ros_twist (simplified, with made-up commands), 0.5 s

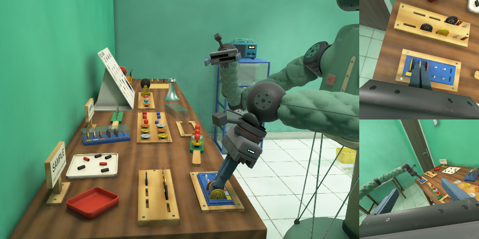R 596 -91 260, 38 92 -7, 90 -39 -19, 110. L 759 495 45, 45 -2 -89, -4 -100 0, 2. Base. Camera 962 1151 383, -16 -95 -27, -99 16 2

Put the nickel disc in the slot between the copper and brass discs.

right_twist: {linear: {x: 0.000, y: 0.000, z: 0.000}, angular: {x: 0.00, y: 0.00, z: 0.00}}
right_gripper: {position: 0.110}
left_twist: {linear: {x: 0.000, y: 0.000, z: -0.018}, angular: {x: 0.00, y: 0.00, z: 0.00}}
left_gripper: {position: 0.000}
cmd_vel: {linear: {x: 0.000, y: 0.000}, angular: {z: 0.000}}
